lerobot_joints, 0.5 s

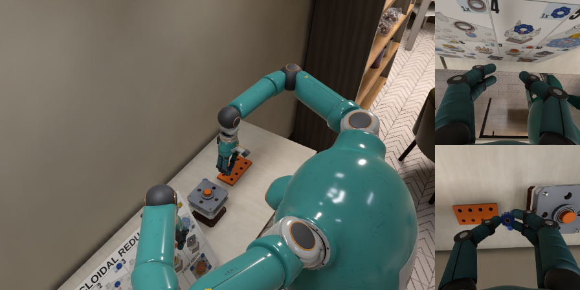R joints 93 49 -74 112 91 -86 -8, 402 -80 146, 0 1 -100, 0 100 1, 16, tips 0 -19 145, 12 15 147, -12 14 147. L joints 125 102 -110 134 -74 79 -40, 314 322 218, -1 0 -100, -1 -100 0, 39, tips 0 29 145, 12 -27 147, -12 -27 147. Torso joints 474. Base. Camera -83 642 1082, 43 -59 -69, -82 -58 -2
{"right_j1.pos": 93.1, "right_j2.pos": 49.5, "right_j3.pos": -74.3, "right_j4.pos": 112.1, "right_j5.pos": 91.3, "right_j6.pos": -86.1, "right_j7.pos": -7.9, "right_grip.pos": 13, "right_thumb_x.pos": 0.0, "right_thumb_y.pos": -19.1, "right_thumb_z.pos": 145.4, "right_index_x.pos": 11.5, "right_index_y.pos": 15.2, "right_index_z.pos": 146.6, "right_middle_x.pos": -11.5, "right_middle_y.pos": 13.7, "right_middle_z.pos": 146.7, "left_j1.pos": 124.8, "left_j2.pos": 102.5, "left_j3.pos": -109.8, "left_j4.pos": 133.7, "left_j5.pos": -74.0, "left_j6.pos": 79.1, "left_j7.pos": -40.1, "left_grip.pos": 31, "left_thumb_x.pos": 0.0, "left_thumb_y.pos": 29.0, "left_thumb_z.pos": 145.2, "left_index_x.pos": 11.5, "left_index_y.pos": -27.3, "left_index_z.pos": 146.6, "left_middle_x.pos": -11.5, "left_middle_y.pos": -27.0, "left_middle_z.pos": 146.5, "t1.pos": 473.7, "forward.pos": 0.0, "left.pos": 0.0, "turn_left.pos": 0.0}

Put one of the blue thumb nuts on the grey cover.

{"right_j1.pos": 99.8, "right_j2.pos": 28.8, "right_j3.pos": -74.4, "right_j4.pos": 88.0, "right_j5.pos": 92.7, "right_j6.pos": -88.1, "right_j7.pos": -10.3, "right_grip.pos": 2, "right_thumb_x.pos": 0.0, "right_thumb_y.pos": -11.7, "right_thumb_z.pos": 142.5, "right_index_x.pos": 11.5, "right_index_y.pos": 10.2, "right_index_z.pos": 144.7, "right_middle_x.pos": -11.5, "right_middle_y.pos": 9.3, "right_middle_z.pos": 145.5, "left_j1.pos": 124.6, "left_j2.pos": 102.3, "left_j3.pos": -109.9, "left_j4.pos": 133.6, "left_j5.pos": -74.1, "left_j6.pos": 78.8, "left_j7.pos": -40.1, "left_grip.pos": 31, "left_thumb_x.pos": 0.0, "left_thumb_y.pos": 29.0, "left_thumb_z.pos": 145.1, "left_index_x.pos": 11.5, "left_index_y.pos": -26.8, "left_index_z.pos": 146.6, "left_middle_x.pos": -11.5, "left_middle_y.pos": -26.4, "left_middle_z.pos": 146.4, "t1.pos": 474.5, "forward.pos": -0.1, "left.pos": 0.2, "turn_left.pos": 0.0}
